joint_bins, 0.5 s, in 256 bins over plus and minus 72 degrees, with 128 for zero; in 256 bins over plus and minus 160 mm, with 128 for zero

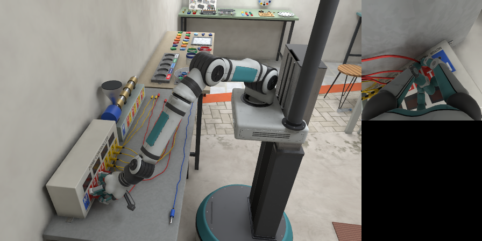R joints -45 62 78 99 -31 -64, 672 438 46, 70 -1 -71, 71 -1 70, 38, tips 0 28 100, 8 -3 147, 16 22 107, -17 21 107, -8 -3 147. Torso joints 736. Base. Camera 290 1096 872, 9 -82 -56, -99 -11 0

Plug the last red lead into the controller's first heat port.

130 131 122 133 129 120 62 128 128 128 134 133 130 128 128 128 128 128 128 122 133 130 128 128 128 128
